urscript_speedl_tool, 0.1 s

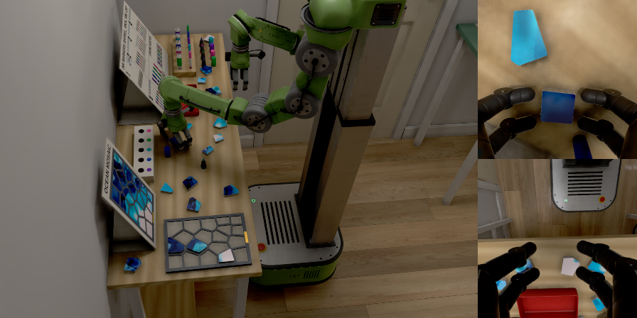R 49 1181 1422, 0 100 0, 11 0 -99, 48, tips 18 -32 147, 18 32 147, -18 32 147, -18 -31 147. L -173 1297 1217, 0 100 1, 67 0 -75, 48, tips 18 32 130, 18 -32 130, -18 -32 130, -18 32 130. Base. Camera 1302, 3 75 66, 100 -4 0

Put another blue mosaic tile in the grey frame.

speedl(in_tool([0.000, 0.000, 0.000, 0.00, 0.00, 0.00]), a=5) # right
rq_move(158) # right
set_thumb([0.000, 0.000, 0.000]) # right
set_index([0.000, 0.000, 0.000]) # right
set_middle([0.000, 0.000, 0.000]) # right
set_ring([0.000, 0.000, 0.000]) # right
speedl(in_tool([0.000, 0.000, 0.000, 0.00, 0.00, 0.00]), a=5) # left
rq_move(171) # left
set_thumb([0.000, -0.040, 0.001]) # left
set_index([0.000, 0.048, 0.001]) # left
set_middle([0.000, 0.050, 0.001]) # left
set_ring([0.000, -0.051, 0.001]) # left
set_base([0.000, 0.000, 0.00])
